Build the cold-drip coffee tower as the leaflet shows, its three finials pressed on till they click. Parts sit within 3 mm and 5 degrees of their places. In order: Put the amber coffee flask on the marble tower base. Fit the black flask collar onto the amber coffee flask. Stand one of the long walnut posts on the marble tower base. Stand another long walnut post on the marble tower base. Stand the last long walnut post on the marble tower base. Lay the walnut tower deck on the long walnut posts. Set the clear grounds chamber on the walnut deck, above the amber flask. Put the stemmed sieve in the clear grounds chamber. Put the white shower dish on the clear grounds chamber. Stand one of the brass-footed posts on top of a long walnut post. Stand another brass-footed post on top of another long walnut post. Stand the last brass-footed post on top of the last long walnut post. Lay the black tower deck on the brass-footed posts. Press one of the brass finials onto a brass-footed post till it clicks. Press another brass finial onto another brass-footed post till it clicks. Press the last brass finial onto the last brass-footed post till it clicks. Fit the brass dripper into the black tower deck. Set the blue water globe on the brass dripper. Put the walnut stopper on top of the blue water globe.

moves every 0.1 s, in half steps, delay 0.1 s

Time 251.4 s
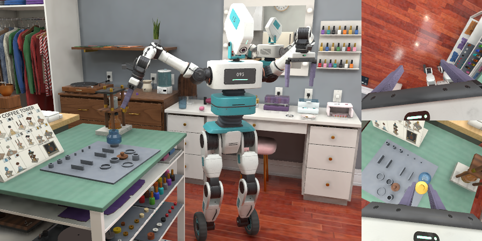C515 R419605717457590502505500600041e460534790 L655577703500600500402500480128e683522772

R469448587502536499500
R469450587501536502500
R469450587501536502500
R471452586502536499500
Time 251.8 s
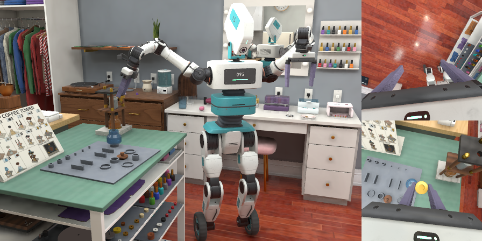C515 R412594736459590514532501595041e464528798 L655577703500600500402500480128e683522772

R470454584502536499500
R470458584501536502500
R471460586501536502500
R473462586502534499500e512488511
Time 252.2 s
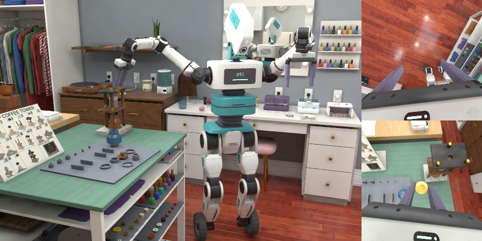C515 R405584755465590524557500582041e467526804 L655577703500600500402500480128e683522772

R472466584502534499500e510490505
R471470582501534502500
R471474582501536502500
R470482584503536501500
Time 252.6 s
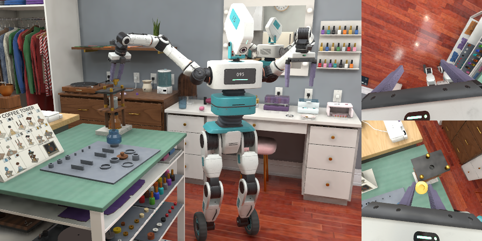C515 R399576774473590533577500564041e468524806 L655577703500600500402500480128e683522772

R472492584503534501500
R474510579501532502500
R476526570501530502500
R483540548502520499500
